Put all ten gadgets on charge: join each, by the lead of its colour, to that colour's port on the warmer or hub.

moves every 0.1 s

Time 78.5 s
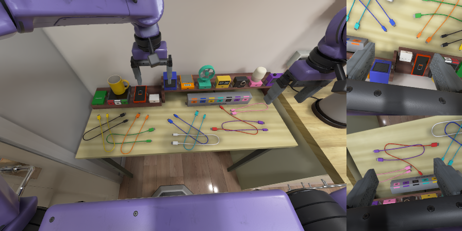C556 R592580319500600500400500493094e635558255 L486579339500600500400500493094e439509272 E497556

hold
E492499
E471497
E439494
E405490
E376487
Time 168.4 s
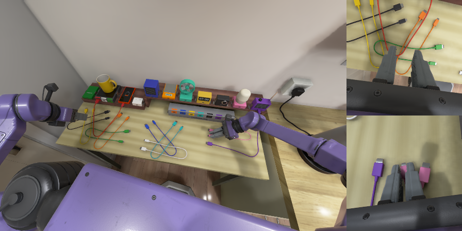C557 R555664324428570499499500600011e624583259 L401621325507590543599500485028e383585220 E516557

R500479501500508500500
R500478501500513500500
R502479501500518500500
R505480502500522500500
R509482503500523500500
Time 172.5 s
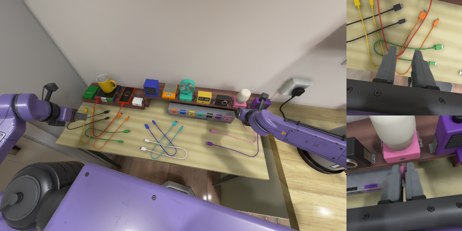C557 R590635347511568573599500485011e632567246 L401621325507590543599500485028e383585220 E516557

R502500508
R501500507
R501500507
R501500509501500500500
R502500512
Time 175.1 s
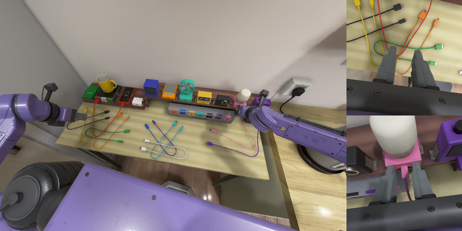C557 R590633349511568572599500485028e632565247 L401621325507590543599500485028e383585220 E516557

R494483470500487500500 L500500500
R492488462500481500500
R491493459500477500500
R489498458500475500500
R487501459500474500500
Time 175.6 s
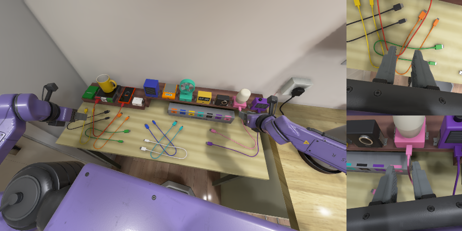C557 R587629335493568573600500510028e636566229 L401621326507590543599500485028e382585220 E516557

R484505461501474501500
R482509463501474501500
R479513466501475501500
R477516470501475501500
R475520476501475501500
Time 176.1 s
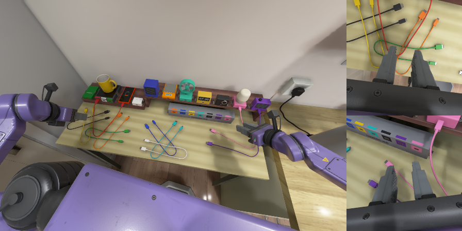C557 R580633320467567566590500544028e637570214 L401621326507590543599500485028e383585220 E516557

R474523482501474501500
R474526492501474501500
R475527501501474501500e502497538
R479526512501475501500e499501547 Le500500500
R481524520501475501500e496508551 Le500499500
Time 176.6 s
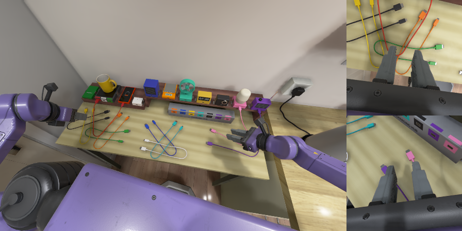C557 R570643316445566551568500573028e637569223 L401620325507590543599500485028e383585220 E516557

R484521528501475501500e493514552
R486519531501475501500e489518554
R489516530501477501500
R491514525501481501520
R494513517501486501500
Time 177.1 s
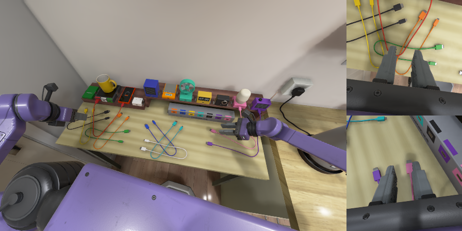C557 R565651328431565530541501591040e633575243 L401621325507590543599500485028e383585220 E516557

R496513509501491501500
R498511504501495501500
R500507501501497500500
R501504500
hold
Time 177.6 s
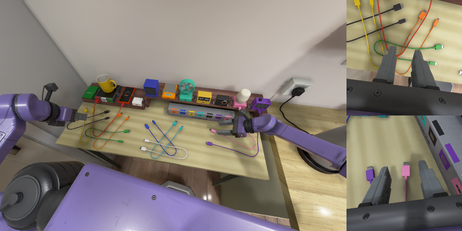C557 R564655330428564525532500595048e631579248 L401621325507590543599500485028e383585220 E516557

hold
hold
R496504501500504500493
R492508502500508500500
R489514503500511500500
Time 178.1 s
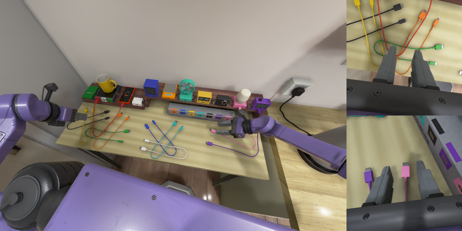C557 R562657330429565528537500593041e631579248 L401621325507590543599500485028e382585220 E516557

R489517503500511500500
R492518502
R496517501500504500500
R499513500
R500509500500501500500
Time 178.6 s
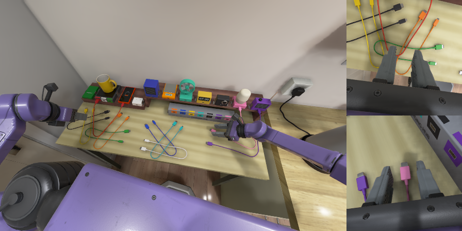C557 R560663331432565534544500590041e630582249 L401621325507590543599500485028e383585220 E516557

hold
hold
hold
R500500500500500500476
hold
hold
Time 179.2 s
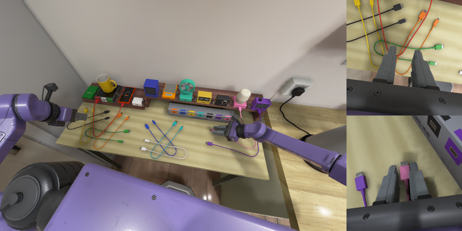C557 R560664331432565534545500589017e629583250 L401621325507590543599500485028e383585220 E516557

hold
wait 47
R500501500
hold
R500503500
hold
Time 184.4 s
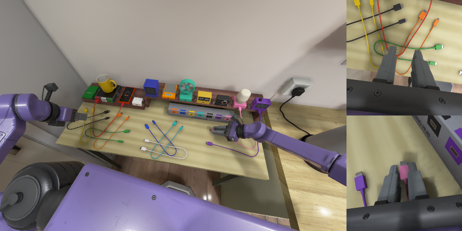C557 R560664331432565534545500590017e629583250 L401621325507590543599500485028e383585220 E516557

hold
hold
R500501500500500500491
R500501500500500500491
R500501501500500500492
hold
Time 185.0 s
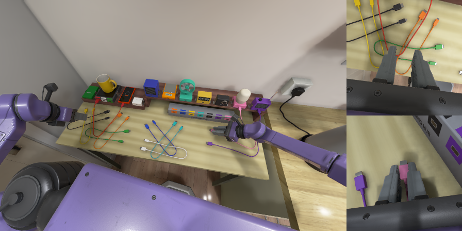C557 R560665331431564534545500590016e629583250 L401621326507590543599500485028e383585220 E516557

hold
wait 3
Re500508495
Re500514491 Le500503501
Re500519488
Re500520486
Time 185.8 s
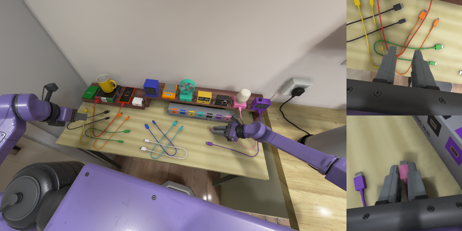C557 R560665331431565534544500590016e629587248 L401621325507590543599500485028e383585220 E516557

R500497500500501500500e500516487
R501490500500503500500
R501484500500506500500
R501481501500511500500
R501482501500516500500
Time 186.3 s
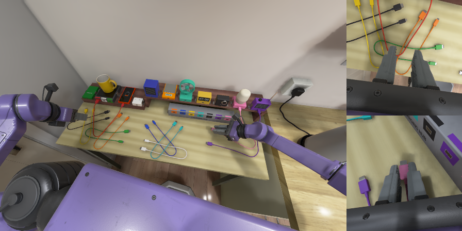C557 R560660331435565539552500586016e630589243 L401621325507590543599500485028e383586220 E516557

R502483501500521500500
R504485500500523500500e507479493
R505487499500523501500e506486490
R507489499500523501500e505497485
R510491498500524501500e504508479
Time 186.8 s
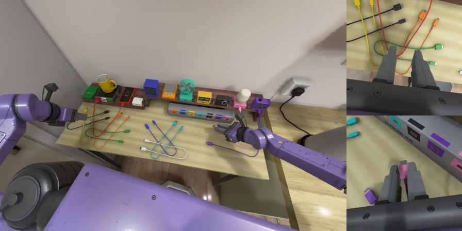C557 R562655331450565557575500566016e633582239 L401621325507590543599500485028e383586220 E516557

R514492499501525501500
R517492499501526501500
R519493499502526501500
R519493499501526500500
R519493499501526500500
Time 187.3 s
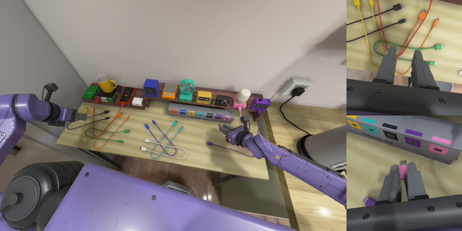C557 R569652330472564571593501536016e634588231 L401621325507590543599500485028e383586220 E516557

R518493499501526500500
R518495498501525500500
R517497499501525500500
R516500502501524500500
R512504505501522500500
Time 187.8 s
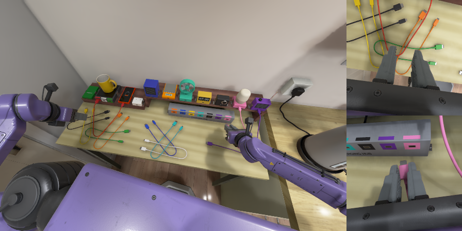C557 R576651330499563577600501501016e633591230 L401621326507590543599500485028e383586220 E516557

R508508508500518500500
R505510509500513499500
R503509508500509499500
R502507506
R501504503500503500500
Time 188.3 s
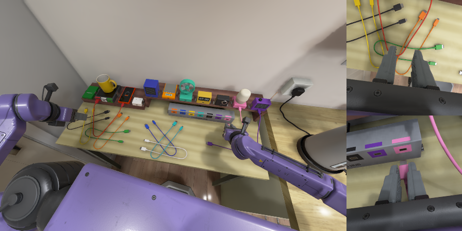C557 R578654333511563577599500485016e630596236 L401621325507590543599500485028e383586220 E516557

hold
hold
hold
R500500504
R501500507
R502500510
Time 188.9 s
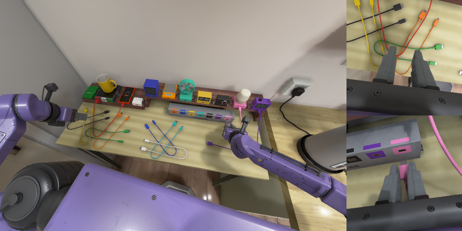C557 R578654335512563576599500484016e630597237 L401621325507590543599500485028e383586220 E516557

R502500511
R502500510
R502500509
R501500507
R501500507e498504501
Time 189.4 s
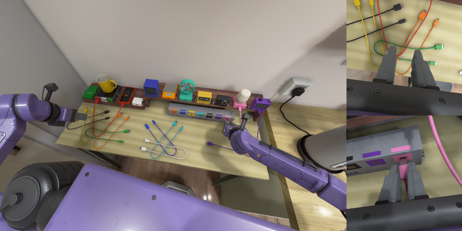C557 R579655338512563576599500484016e629597239 L401621325507590543599500485028e383586220 E516557

R501500506
R501500507501500500500
R502500509
R502500512502500500500
R503500515
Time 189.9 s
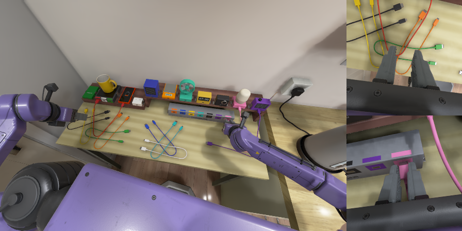C556 R579655341512563577599500484016e628598241 L401621326507590543599500485028e383586221 E516557

R503500517
R503500516504500499500 L500501502
R502501514506500499500
R502501514507500499500
hold
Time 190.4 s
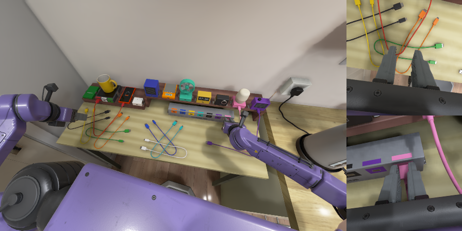C556 R579655344512561578599500484016e627599243 L401621326507590544599500485028e383586222 E516557

hold
R502500514
hold
hold
R501500507500499500500
R500499502497499500500
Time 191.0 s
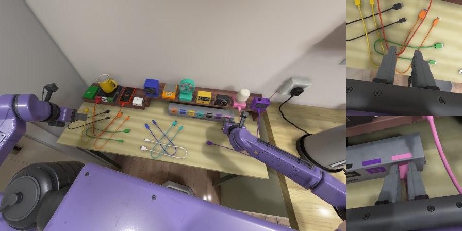C556 R579655343512561578599500484016e627599242 L401621326507590544599500485028e383586221 E516557

R499499500496499500500
R500500500498500500512
hold
hold
hold
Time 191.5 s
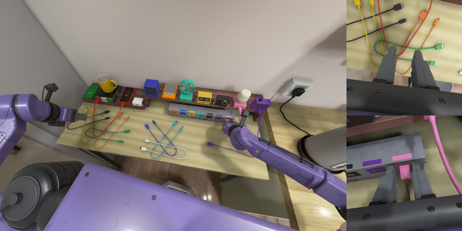C557 R579655342512563576599500484028e628598241 L401621325507590543599500485028e383586220 E516557

R500498499
R499492496500499500500
R498484491500498500500
R497481486500492500500
R496482482500486500500
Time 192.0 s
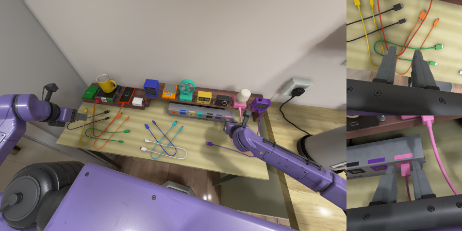C557 R578650339509563577599500489028e630596239 L401621325507590543599500485028e383586220 E516557

R496486481500480500500
R495490480500477500500
R494493481500475500500
R492495482500474500500
R490498483500474500500
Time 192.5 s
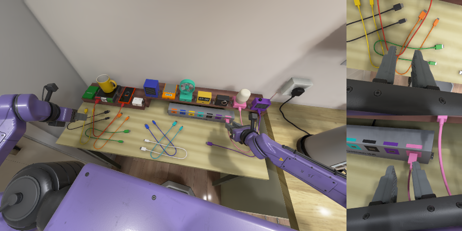C557 R576647331484564575598500522028e634587228 L401621325507590543599500485028e383586220 E516557

R489499483500474500500
R487501483500474501500
R486502484499474501500
R485503485500475500500e502489499
R485504486500475500500e501492503
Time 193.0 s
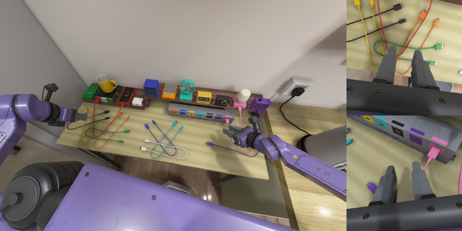C557 R571647324458564564584500555028e636580224 L401621325507590543599500485028e383586220 E516557

R484505486500475500500e501496503
R484504486500474500500
R484504485500474500500
R483504485500474500500
R482504484500473500500
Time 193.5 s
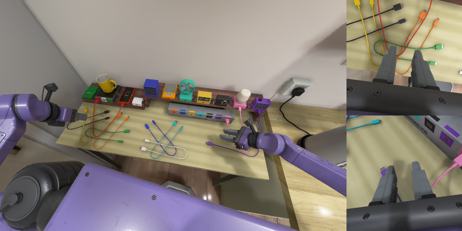C557 R564649319438564545559500581028e636580226 L401621325507590543599500485028e383586220 E516557

R483504485500473500500
R484504485500473500500
R484505485500474500500
R487507487500477500500
R490508489500481500520
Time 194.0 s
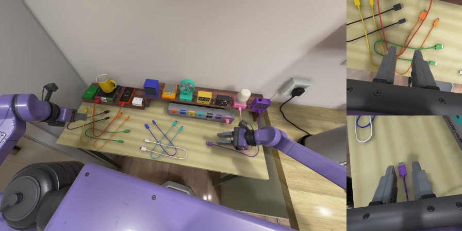C557 R558652313426564521527500596029e635583232 L401621325507590543599500485028e383586220 E516557

R494509493500486500500
R497510496500490500500
R499508498500494500500
R500506500
hold
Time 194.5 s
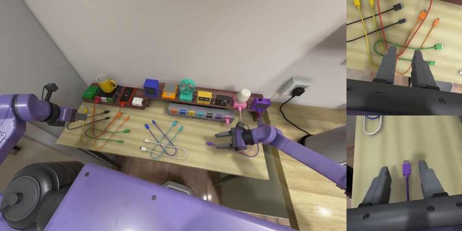C557 R557655311424564512516500599048e634585236 L401621325507590543599500485028e383586220 E516557

hold
hold
R496504501500502500493
R492508501500504500500
R488514502500506500500
R487517502500506500500
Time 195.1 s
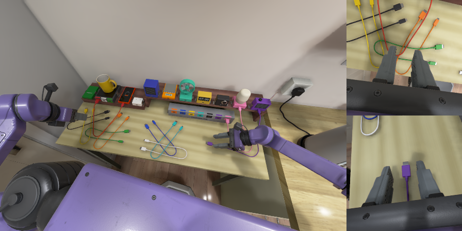C557 R555657312425564515519500598041e633586237 L401621325507590543599500485028e383586220 E516557

R490519501500505500500
R494517501
R498515500
R500511500
R500507500
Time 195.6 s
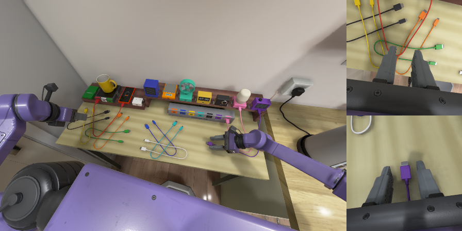C557 R552664312426564518523500597041e632589239 L401621325507590543599500485028e383586220 E516557

R500504500
hold
hold
hold
R500500500500500500460
